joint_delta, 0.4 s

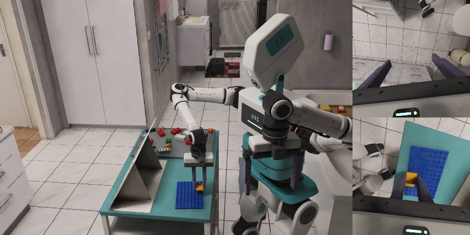R joints 101 26 -111 112 -86 72 22, 383 -81 57, 0 0 -100, 88 -48 0, 30. L joints 149 54 -123 75 -63 115 -93, 420 420 400, 0 0 -100, -94 34 0, 128. Torso joints 387. Base. Camera 972 1015 1016, -37 -82 -44, -90 43 -6

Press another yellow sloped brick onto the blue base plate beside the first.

R483497489497479487504490 B500500500
